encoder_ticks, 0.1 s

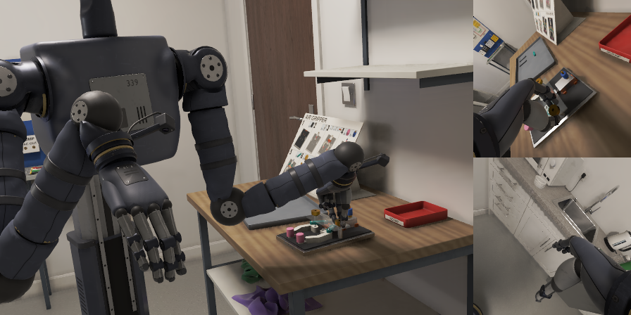R joints 27 13 -25 130 8 -115 30, 469 -133 262, 0 0 -100, 100 0 0, 96, tips 15 -12 123, 21 106 124, 4 106 125, -13 107 122, -28 104 102. L joints 8 -1 53 108 -48 -113 85, 209 533 69, 0 1 -100, 92 -40 0, 22, tips 12 -25 125, 24 -60 125, 6 -63 125, -10 -43 56, -22 -42 51. Torso joints 795. Base. Camera 1059 -404 524, -79 57 -20, 60 80 -9
2354,2198,1767,3528,2143,738,2394,96,15,-12,123,21,106,124,4,106,125,-13,107,122,-28,104,102,2141,2031,2654,3275,1503,764,3016,22,12,-25,125,24,-60,125,6,-63,125,-10,-43,56,-22,-42,51,795,0,0,2048

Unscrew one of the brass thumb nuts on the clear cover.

2355,2198,1767,3530,2142,736,2394,96,15,-12,123,21,106,124,4,106,125,-13,107,122,-28,104,102,2058,2033,2602,3335,1581,806,2936,37,13,-16,124,24,-73,125,6,-73,125,-10,-42,60,-22,-41,53,795,0,0,2048
